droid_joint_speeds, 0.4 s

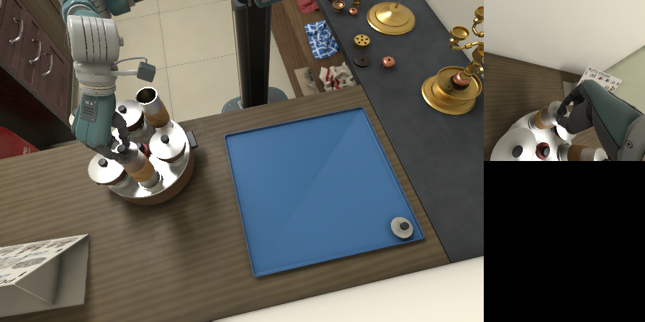R joints 126 92 -104 103 -115 87 -132, 456 -530 276, 2 1 -100, 75 -66 1, 6, tips 15 30 124, 16 59 125, 7 45 63, -10 43 56, -22 42 51. Torso joints 651. Base. Camera 825 -374 811, -41 12 -90, 37 93 -5

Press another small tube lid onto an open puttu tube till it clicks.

[0.00, -0.01, 0.01, 0.00, 0.00, 0.01, 0.00, 1.00, 0.000, 0.000, 0.000, 0.000, 0.000, 0.000, 0.000, 0.000, 0.000, 0.000, 0.000, 0.000, 0.000, 0.000, 0.000, 0.001, 0.000, 0.000, 0.000]
